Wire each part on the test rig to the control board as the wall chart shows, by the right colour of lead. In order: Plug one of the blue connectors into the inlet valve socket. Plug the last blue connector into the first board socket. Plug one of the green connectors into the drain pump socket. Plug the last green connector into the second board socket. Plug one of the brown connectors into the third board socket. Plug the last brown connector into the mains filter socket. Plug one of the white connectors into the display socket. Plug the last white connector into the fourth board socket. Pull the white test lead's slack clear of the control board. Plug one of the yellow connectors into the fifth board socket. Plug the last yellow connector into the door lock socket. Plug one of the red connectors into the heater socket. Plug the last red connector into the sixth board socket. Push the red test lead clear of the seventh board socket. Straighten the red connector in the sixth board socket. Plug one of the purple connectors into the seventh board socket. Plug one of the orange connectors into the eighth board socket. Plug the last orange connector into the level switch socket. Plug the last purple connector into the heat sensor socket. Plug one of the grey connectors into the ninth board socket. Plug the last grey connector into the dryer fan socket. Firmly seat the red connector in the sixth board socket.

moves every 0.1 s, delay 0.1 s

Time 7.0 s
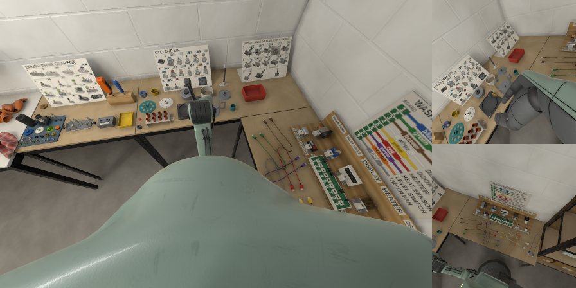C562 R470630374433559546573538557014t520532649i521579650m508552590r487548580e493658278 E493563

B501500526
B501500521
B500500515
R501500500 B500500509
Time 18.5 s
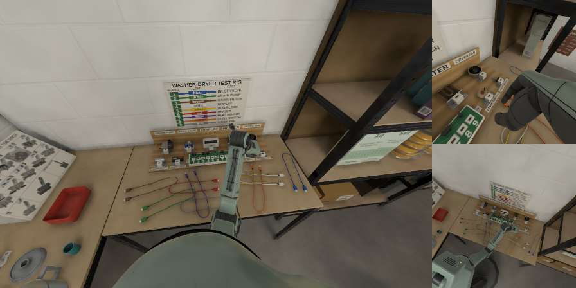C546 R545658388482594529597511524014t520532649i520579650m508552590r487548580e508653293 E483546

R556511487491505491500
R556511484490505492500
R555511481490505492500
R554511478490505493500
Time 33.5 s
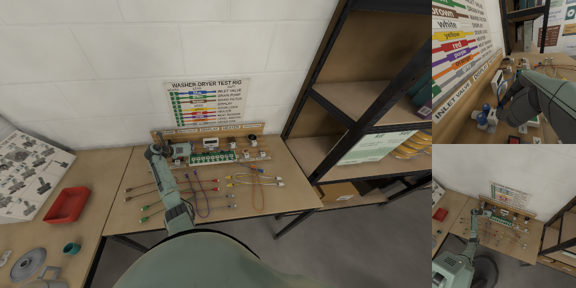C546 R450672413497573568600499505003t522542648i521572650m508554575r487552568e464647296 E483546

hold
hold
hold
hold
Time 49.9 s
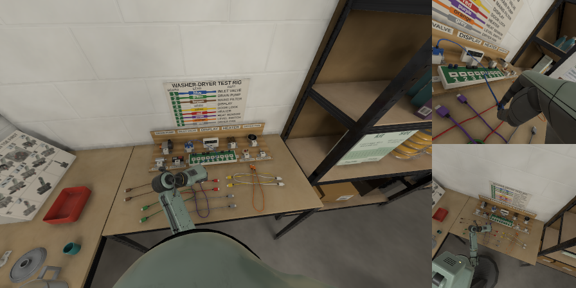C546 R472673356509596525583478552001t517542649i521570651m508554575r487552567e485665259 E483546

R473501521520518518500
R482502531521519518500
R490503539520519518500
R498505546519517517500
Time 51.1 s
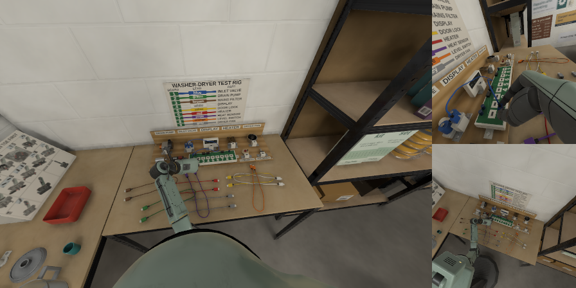C546 R462677390495570571600507500001t517541649i521570651m508554575r487552567e476660275 E483546

hold
hold
R499500506
R498500512501500500500
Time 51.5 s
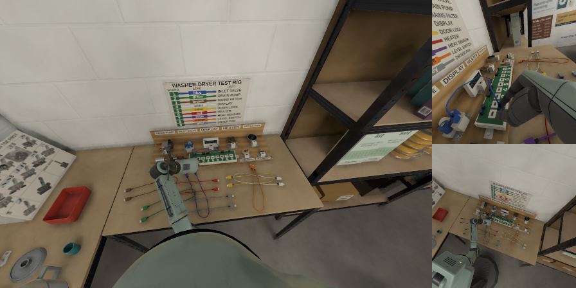C546 R461677390495570571600507500002t518541649i521570651m508554575r487552567e476660276 E483546

R498501516501501499500
R499503516501501499500
R500504514502500499500
R500506509t503516495i503484494
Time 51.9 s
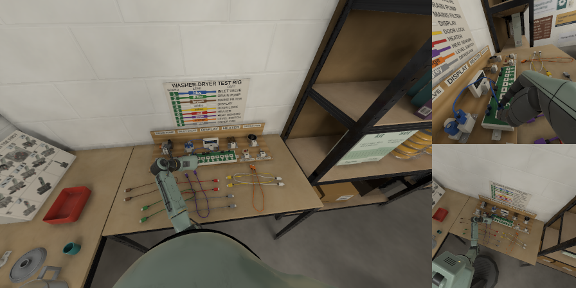C546 R461678397496569573600506500002t518541649i521570651m508554575r487552567e474658280 E483546

R499506505t503514496i502485495
R500505502i502486495
R500505500
R500505499
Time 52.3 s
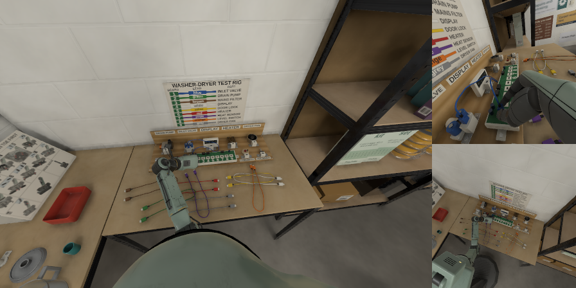C546 R461681399496568573600506500002t518541649i521570651m508554575r487552567e474658281 E483546

R500505500
R500505500
R500506500t502516495i503484494
Rt502519494i503481493
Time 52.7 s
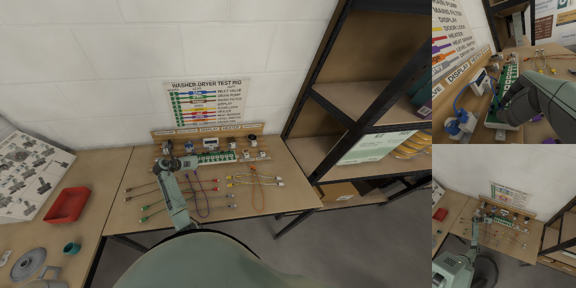C545 R461682400496568574600506500002t519541649i521570650m508554575r487552567e474658281 E483546

R499506500t502521493i504479492
Rt501523492i504476491
Rt502526491i505474490
Rt502527490i504473488
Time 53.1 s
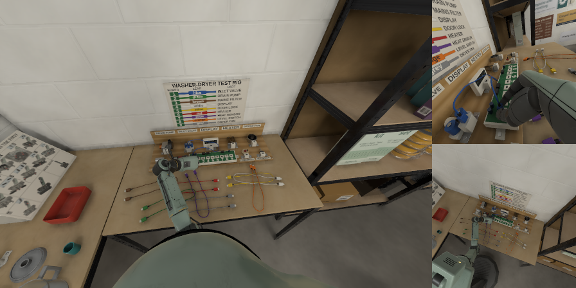C545 R461682400496567574600506500002t519541649i521570650m508554575r487552567e474658281 E483546

hold
Rt502526490
hold
R501505501
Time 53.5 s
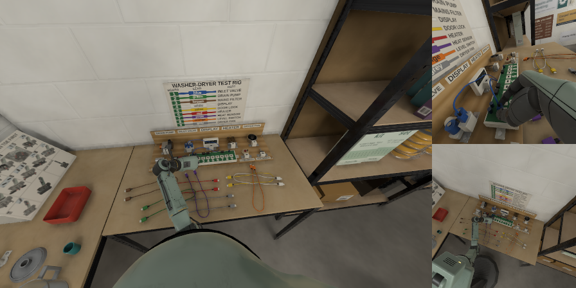C545 R460682399496567574600506500001t519541649i526569651m508554575r487552567e474658281 E483546

R502504501
R502502501
R501499501
R501496501
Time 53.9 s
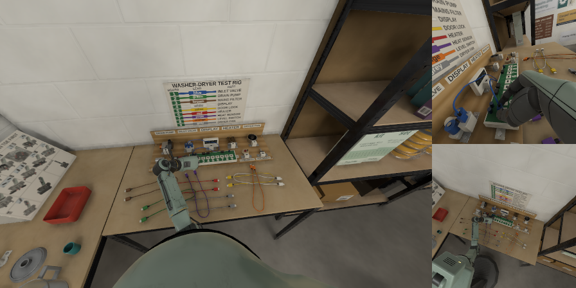C546 R461682399496568573600506500000t517542648i526569650m508554575r487552567e474658281 E483546

R500494501t507526491i501474489
R500494500500501500500t509519494i499481492
R500496499t510512497i500488496
R499498500t508513497
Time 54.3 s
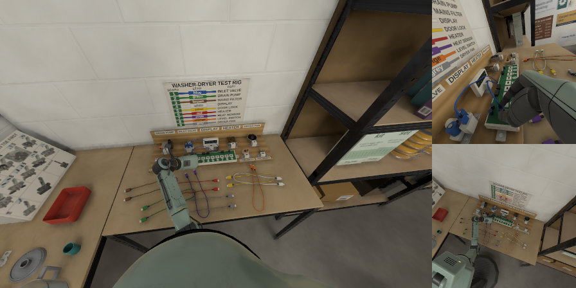C546 R461680399497568573600506499002t516541649i521569650m508554575r487552567e474658281 E483546

R499500500t505514496
Rt502514496
hold
hold
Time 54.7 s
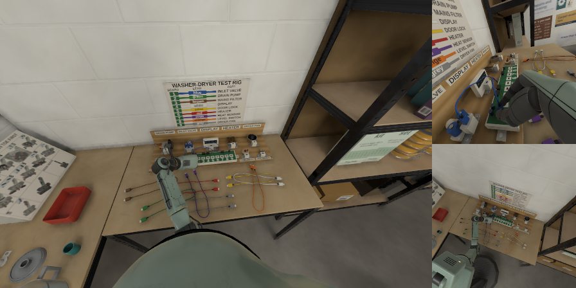C546 R461680399497568573600506499003t520540649i522570651m508554575r487552567e474657281 E483546

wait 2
R501500500
hold
Rt501514496
hold
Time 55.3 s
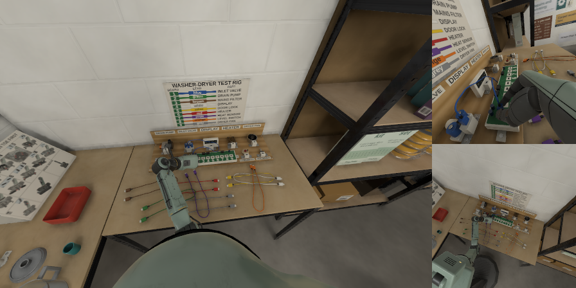C546 R461680399497568573600506499003t519540649i522570651m508554575r487552567e474658281 E483546

hold
hold
R501500500500498498500
R501501500499496497500
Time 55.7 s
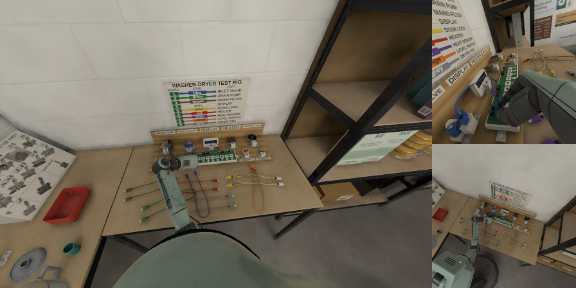C546 R461680399497568573600506499002t518540649i522570651m508554575r487552567e474658281 E483546

R501501500498495497500
R501501500498494497500
R501502500499496497500
R501503500
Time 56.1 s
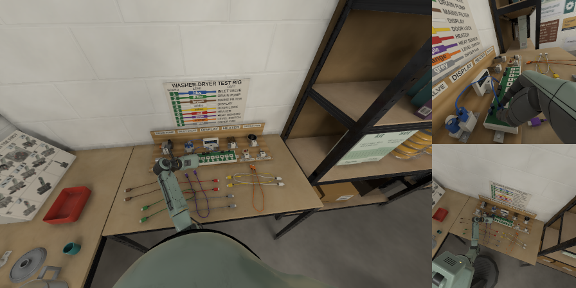C546 R461681399494570571600501507002t518540649i522570651m508554575r487552567e475659279 E483546

R500504500500499500500
R500505500
hold
R500503500
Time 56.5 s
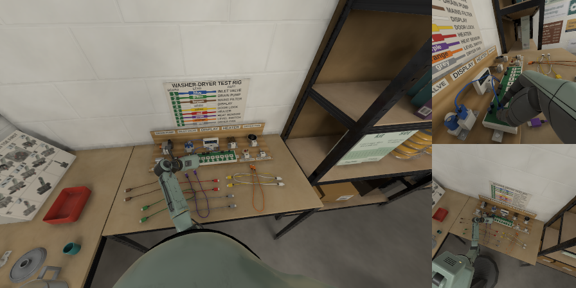C546 R461682399494570571600500508002t519540649i522570651m508554575r487552567e476659279 E483546

R500503501t501517495i503484495
Rt501519494i503481493
Rt501521493i503479492
R501502499t502524492i503477491
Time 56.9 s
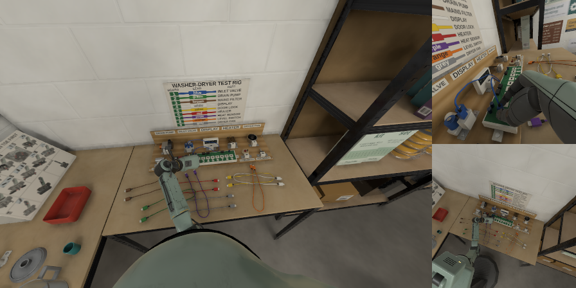C546 R461682400494570571600500508002t518541649i522569651m508554575r487552567e475659279 E483546

R501502498t503526490i505474489
R501502498t503528490i505473489
hold
R501502500t503527490
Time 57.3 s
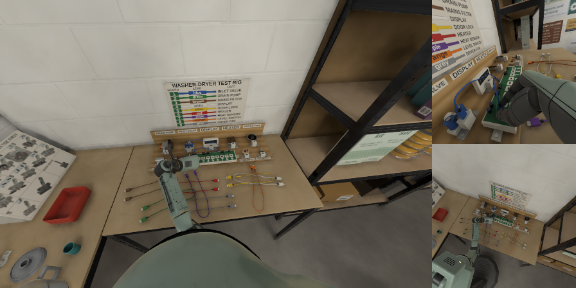C546 R462682399494570571600500508002t518541649i521569651m508554575r487552567e476659279 E483546

R501503501
R500504501
R500505501
R501506501
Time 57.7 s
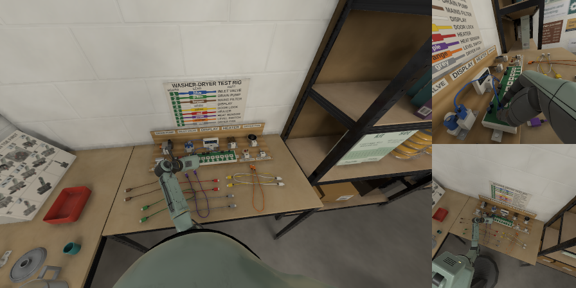C546 R461682399494570571600500508002t518541649i521569651m508554575r487552567e476659279 E483546

hold
R501506500
hold
hold
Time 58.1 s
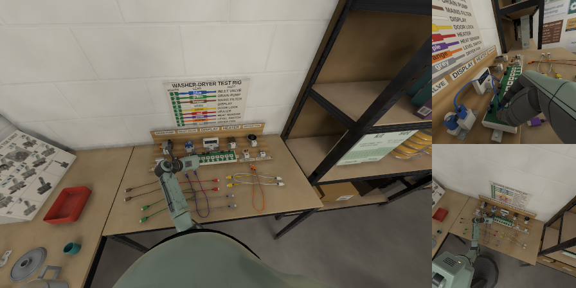C545 R461682400494570572600500508002t518541649i522569651m508554575r487552567e476659279 E483546

hold
R500505501497503498500
R499505502495505497500
R499506502496503497500
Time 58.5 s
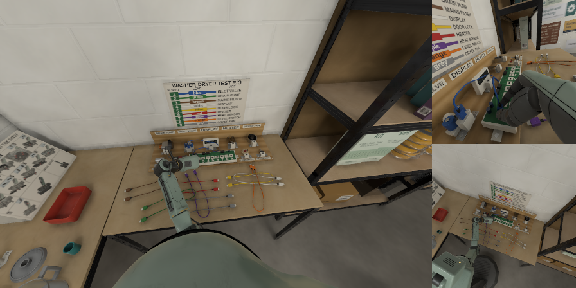C545 R461682400498572570600499505002t519541649i522569651m508554575r487552567e474658282 E483546

R500508501
R501509501
R501511501
R500513501498500500500
